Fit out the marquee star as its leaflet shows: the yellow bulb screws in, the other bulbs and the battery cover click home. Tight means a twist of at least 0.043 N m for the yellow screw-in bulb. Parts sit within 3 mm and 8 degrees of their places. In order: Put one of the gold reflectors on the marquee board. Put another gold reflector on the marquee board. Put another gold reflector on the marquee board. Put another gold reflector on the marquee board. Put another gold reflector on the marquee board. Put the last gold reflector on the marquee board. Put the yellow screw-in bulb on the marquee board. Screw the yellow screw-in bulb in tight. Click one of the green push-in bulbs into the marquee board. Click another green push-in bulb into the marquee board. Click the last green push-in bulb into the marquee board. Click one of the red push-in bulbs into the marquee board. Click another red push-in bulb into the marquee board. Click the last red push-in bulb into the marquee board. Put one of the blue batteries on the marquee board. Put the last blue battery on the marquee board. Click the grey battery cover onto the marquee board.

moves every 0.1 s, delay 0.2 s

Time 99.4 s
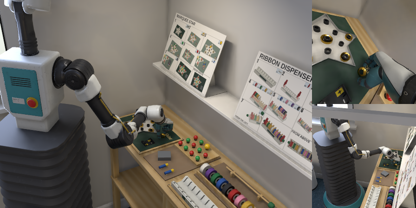C529 R511780671499600500550500587025t515519624i515575625m506543574r490541566l478539560e462721579

R499500500t500504500i500497500m500500499
Rt501508499i501493499m500500497r500500497l501500498
R499500499t501508498i501493498
Rm500500497r500500497l501501497
Rm500500497r500500497l501500497
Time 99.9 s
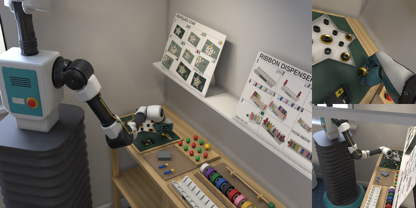C529 R511780671500600500550500587017t515525624i515570625m506543573r490541565l479539559e462721579

Rm500500497
Rm500500497r500500497l500500498
Rt500505499m500500497r500500497l500500498
R499499500m500500497l500500498
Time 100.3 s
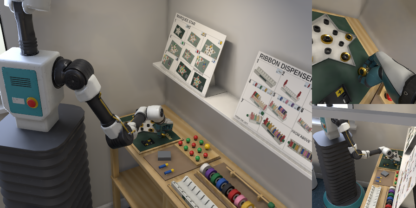C529 R511780671499600500550500587015t515526623i515569625m506543570r490541562l479539556e462721579

R499494500m500500497r500501497l500501498
R498489501
R495481507500497499500i501493499m500501498l500501498
R488478515500493499500
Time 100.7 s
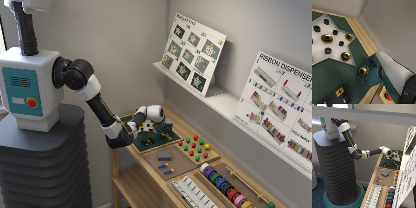C529 R510780671499600500550501587015t515526624i515569625m506544565r490540558l479540553e462721579

R476482531500486500500t500506499m500501498r500501499l500501499
R464492546500480500500
R457497556500476500500
R455499559500474500500
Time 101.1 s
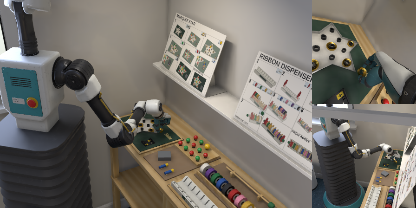C529 R506773677500600500541500591016t515526624i516569625m506545563r490541557l478541551e461721582

R456498558500474500500
R458498554500475500500
R463498546500479500500
R469499538501482500500
